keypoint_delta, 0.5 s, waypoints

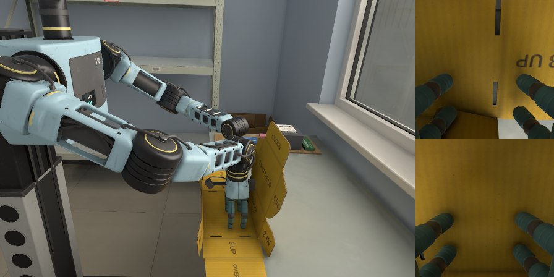R 100 533 684, 2 100 0, -3 0 100, 59, tips 18 -38 131, 19 37 131, -19 38 131, -19 -38 131. L 111 526 823, 7 100 -3, -2 3 100, 60, tips 19 38 131, 19 -38 131, -19 -37 131, -19 38 131. Base. Camera 1331, 1 38 92, 100 -3 0

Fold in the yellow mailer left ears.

R500513499503500514504501484t500504500i500496501m500500500r500500500 L508501497500501504500501495t500500500i500500500m500498501r500500500 B500500500
